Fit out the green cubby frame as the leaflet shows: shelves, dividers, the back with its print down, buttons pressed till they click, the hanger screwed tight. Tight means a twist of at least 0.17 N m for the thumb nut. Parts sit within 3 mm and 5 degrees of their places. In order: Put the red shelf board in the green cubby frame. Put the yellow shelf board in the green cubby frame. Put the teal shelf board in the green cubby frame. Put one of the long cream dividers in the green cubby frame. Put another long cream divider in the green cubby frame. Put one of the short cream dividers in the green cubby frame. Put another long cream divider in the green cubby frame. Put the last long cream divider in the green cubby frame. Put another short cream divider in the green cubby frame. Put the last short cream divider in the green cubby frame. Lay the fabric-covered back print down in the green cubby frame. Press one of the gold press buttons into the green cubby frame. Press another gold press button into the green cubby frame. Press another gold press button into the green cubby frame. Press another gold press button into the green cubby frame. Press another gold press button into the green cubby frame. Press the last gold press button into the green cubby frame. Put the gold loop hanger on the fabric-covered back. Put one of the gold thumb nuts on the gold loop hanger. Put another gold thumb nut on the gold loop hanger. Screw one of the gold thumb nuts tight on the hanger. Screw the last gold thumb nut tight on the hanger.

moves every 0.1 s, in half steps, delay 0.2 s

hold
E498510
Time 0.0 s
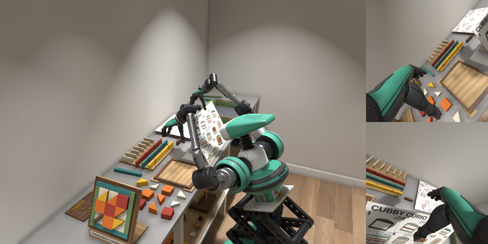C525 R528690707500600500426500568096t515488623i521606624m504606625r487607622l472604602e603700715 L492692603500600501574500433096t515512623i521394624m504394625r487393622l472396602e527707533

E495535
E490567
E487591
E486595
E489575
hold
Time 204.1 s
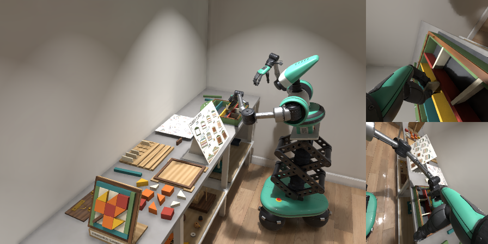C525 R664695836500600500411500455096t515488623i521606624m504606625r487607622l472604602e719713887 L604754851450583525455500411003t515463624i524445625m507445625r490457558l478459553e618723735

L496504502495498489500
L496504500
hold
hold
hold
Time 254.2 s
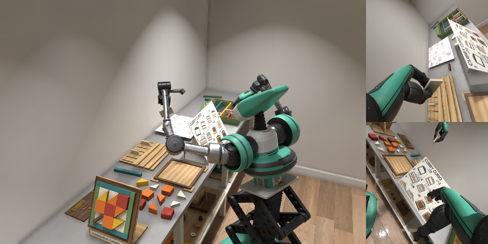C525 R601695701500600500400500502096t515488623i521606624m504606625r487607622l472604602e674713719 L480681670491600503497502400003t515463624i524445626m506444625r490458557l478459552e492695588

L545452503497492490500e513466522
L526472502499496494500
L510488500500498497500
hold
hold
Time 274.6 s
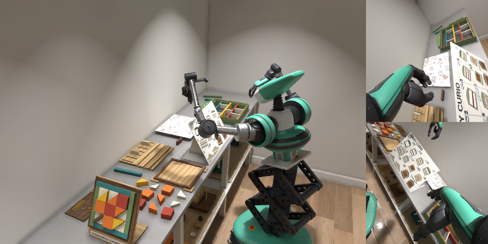C525 R639695763500600500400500498096t515488623i521606624m504606625r487607622l472604602e710713785 L514685713500600500509500400018t515470624i523436626m506437625r490460566l479461560e536697636

B492548490
B493543491
B494535493
B495527494
B497518496
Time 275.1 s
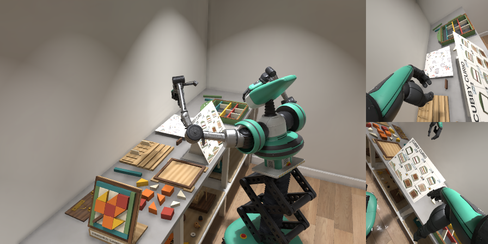C525 R625695744500600500400500502096t515488623i521606624m504606625r487607622l472604602e697713763 L498685699500600500505500400018t515470624i523436626m506437625r490460566l479461560e517697621

B499510498
hold
hold
hold
hold
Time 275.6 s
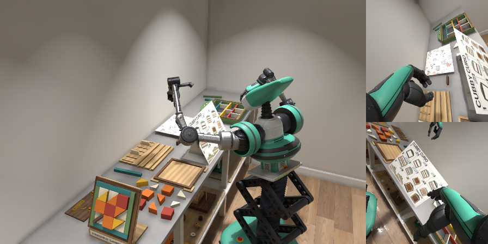C525 R620695738500600500400500503096t515488623i521606624m504606625r487607622l472604602e692713756 L493685695500600500504500400018t515470624i523436626m506437625r490460566l479461560e511697616

hold
hold
hold
L492508504500502503500
L480522507501504506500
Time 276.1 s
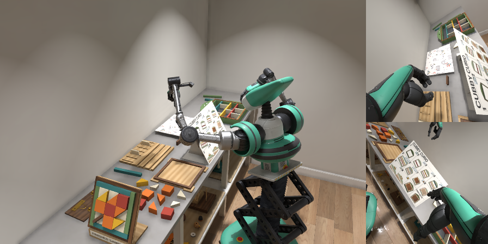C525 R620695738500600500400500503096t515488623i521606624m504606625r487607622l472604602e692713756 L493685695500600500504500400018t515470624i523436626m506437625r490460566l479461560e511697616

L462544514502510511500
L447560521504514515500
L437572526504516518500
L434576526506516519500
L431578526505516521500
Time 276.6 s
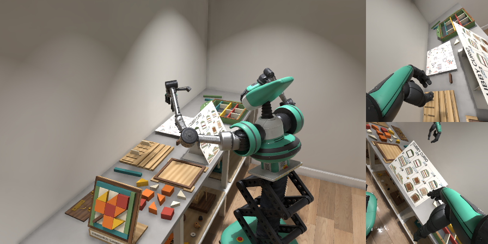C525 R621695738500600500400500503096t515488623i521606624m504606625r487607622l472604602e693713756 L486693698493600501498501400018t515470624i523436626m506437625r490460566l479461560e511700616

L431578526505516521500
L432578529505516521500
L432578529506516522500
L431578526505518521500e502518511
L431578526505518521500e500516520
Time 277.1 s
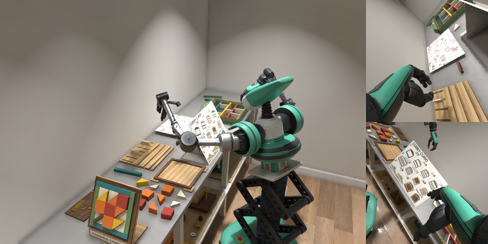C525 R620695738500600500400500503096t515488623i521606624m504606625r487607622l472604602e693713756 L468713705477597507483503402018t515470624i523436626m506437625r490460566l479461560e510707617

L431578526505516521500
L432580529506516522500
L433580528506518522500
L437580526505520524500
L449578519504514518500
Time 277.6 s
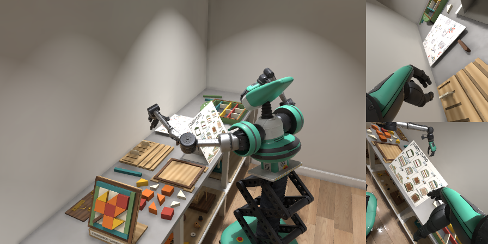C525 R620695738500600500400500503096t515488623i521606624m504606625r487607622l472604602e692713756 L450733712462591515468502405018t515470624i523436626m506437625r490460566l479461560e510712623

L464572516503506510500
L479554509502502504500
L492536504
hold
L503506500
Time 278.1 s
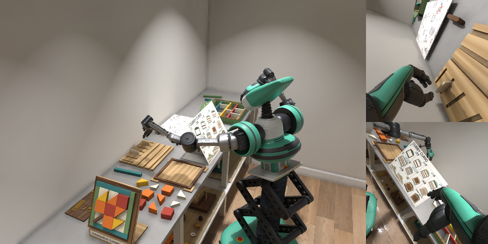C525 R620695738500600500400500503096t515488623i521606624m504606625r487607622l472604602e692713756 L438751717453586522458500409018t515470624i523436626m506437625r490460566l479461560e512717634

L500498500
hold
L500498500
hold
hold
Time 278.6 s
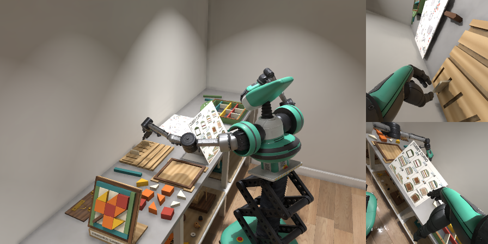C525 R620695738500600500400500503096t515488623i521606624m504606625r487607622l472604602e692713756 L438754717453585522458500409018t515470624i523436626m506437625r490460566l479461560e513718635

L501506498
L503516500
L503528500
L501534498
L501536498
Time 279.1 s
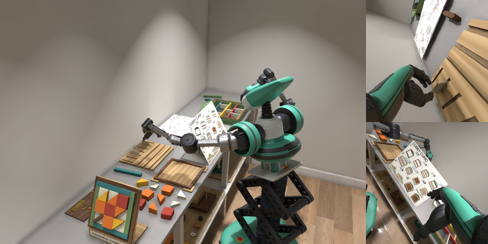C525 R620695738500600500400500503096t515488623i521606624m504606625r487607622l472604602e692713756 L438756717453585522458500409018t515470624i523436626m506437625r490460566l479461560e513719634

L500532500
L500526500
L502516501
hold
hold
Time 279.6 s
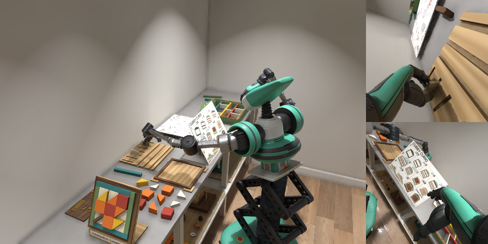C525 R620695738500600500400500503096t515488623i521606624m504606625r487607622l472604602e692713756 L438764716453585522458500409018t515470624i523436626m506437625r490460566l479461560e513722634

hold
Lt500495500i500506500m500505500
hold
Lt500495500i500506500m500505500
Lt500495500i500506500m500505500
Li500506500m500505500
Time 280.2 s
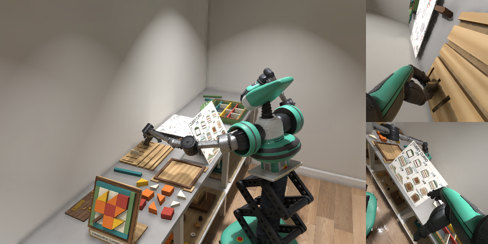C525 R620695738500600500400500503096t515488623i521606624m504606625r487607622l472604602e692713756 L438764717453585522458500409009t515465624i523442626m506441626r490460566l479461560e513723634

Lt500499500m500506500
L498502499t500496499i500503499m500502499r500500499
Lt500491497i499504498m500502498r500500497l500500498
Lt501489496l501500497
Lt501489497i499506498m500505498r500500497
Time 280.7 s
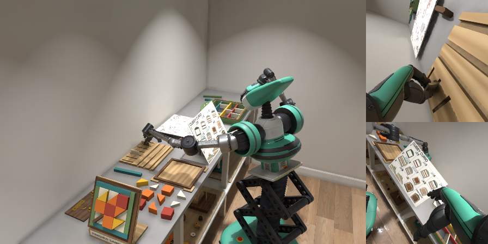C525 R621695738500600500400500503096t515488623i521606624m504606625r487607622l472604602e692713756 L438764717453585522458500409004t515464625i524445626m506445626r490460566l479461559e513722634

Li499507498r500500497l501499497
Lr500500497
Lr500500497l500500498
Lr500500497l500500498
L500496497
L500488497r499499498l500499498
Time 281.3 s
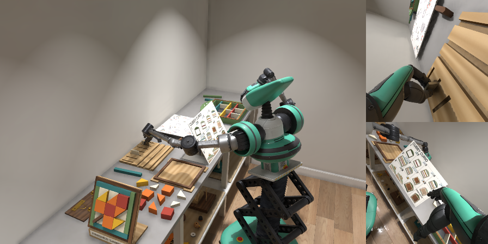C525 R621695738500600500400500503096t515488623i521606624m504606625r487607622l472604602e692713756 L438764717453585522458500409003t516463625i524445626m507445626r491460561l479460555e513722634

L498470499t500491497m499504498
L503448500t500493498i499506498r499499499l500499499
L511426498r500498500
L522414497i499505498e490472470
L541410495498494493500t501492497l500500501e490470460
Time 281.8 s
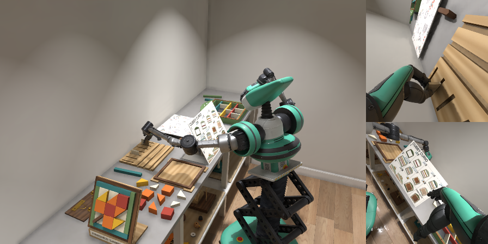C525 R620695738500600500400500503096t515488623i521606624m504606625r487607622l472604602e692713756 L438759716453585522458500409003t515463625i524446626m506445626r490459558l479459552e513721634

L558410495496488485500
L569410494496484482500t501490497
L575412493496486482500i498505498
L576412491497486483500t502489497r500500499l500500499
L576414491497486483500m500505498r500499498
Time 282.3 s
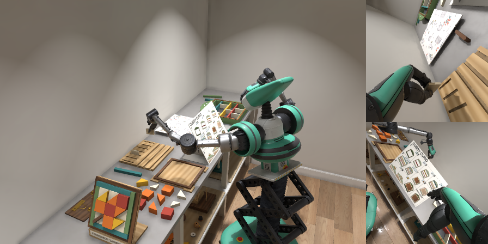C525 R620695738500600500400500503096t515488623i521606624m504606625r487607622l472604602e692713756 L449737715458589517465501407003t515464625i525446626m506445626r490458558l478459553e511714625

L576412491496486482500i499506498l500499498
L575412493496486482500
L576412494496486482500e500466503
L576414494496486482500
L576414491496486482500
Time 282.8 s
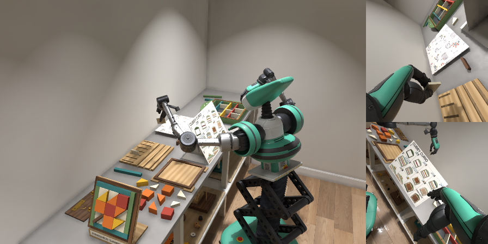C525 R620695738500600500400500503096t515488623i521606624m504606625r487607622l472604602e692713756 L469715713469595510477503403003t516463625i524446626m507445626r490457556l478458551e510708621

L576414491497488483500
L576412491497488483500
L575414493496486482500
L575414493496486482500t501492498i498505498m499504498l501501501
L573414491496486482500r500500501
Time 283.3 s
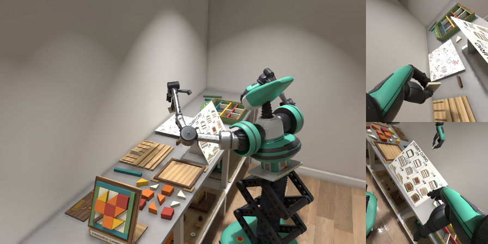C525 R620695738500600500400500503096t515488623i521606624m504606625r487607622l472604602e693713756 L489694711482598505489503401003t516463625i524446626m507445626r490457556l478458551e511700624

L571416490496488485500e513450527
L566424491496488485500m500503498r500501501l500500501
L552442493498490489500
L534462498498494493500
L516482499
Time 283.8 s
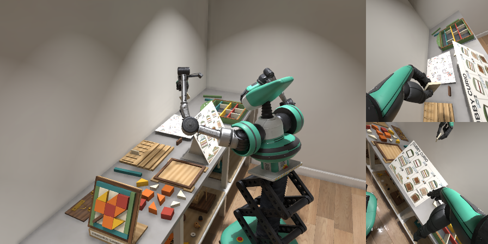C525 R620695738500600500400500503096t515488623i521606624m504606625r487607622l472604602e693713756 L507673709496600501501501400003t516463625i524446626m506445626r490457557l478459552e513688631

hold
hold
hold
hold
hold
B501496500
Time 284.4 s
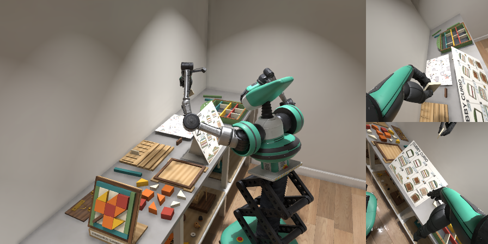C525 R620695738500600500400500503096t515488623i521606624m504606625r487607622l472604602e693713756 L512668709499600500504500400003t516463625i524446626m506445625r490458558l478459552e515685634

B502489500
B503480500
L506498505500500500500 B504472499
B506464499
B508457500
B509450500
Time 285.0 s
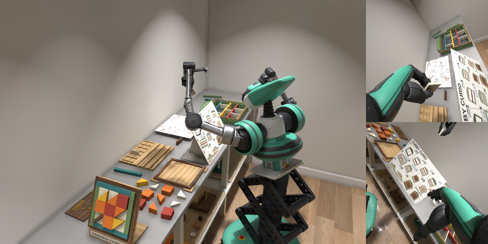C525 R625695743500600500400500503096t515488623i521606624m504606625r487607622l472604602e698713761 L517668714500600500504500400003t516463625i524446626m506445625r490458558l478459552e519685639

B509443499
L505498504 B510438499
B511433499
B512430499
B512427499
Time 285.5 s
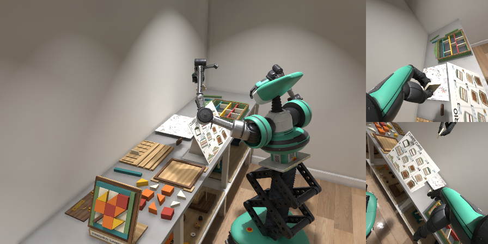C525 R644695762500600500400500503096t515488623i521606624m504606625r487607622l472604602e716713780 L535668733500600500504500400003t516463625i524446626m506445625r490458558l478459552e538685658

B512425499
B512424499
B513425499
B513426499
B512428499
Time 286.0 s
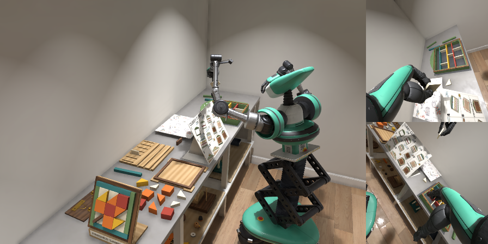C525 R671695789500600500400500503096t515488623i521606624m504606625r487607622l472604602e743713807 L562668761500600500503500400003t516463625i524446626m506445625r490458558l478459552e564685686

B511432499
B511436499
B510441499
B509447499
B507454499
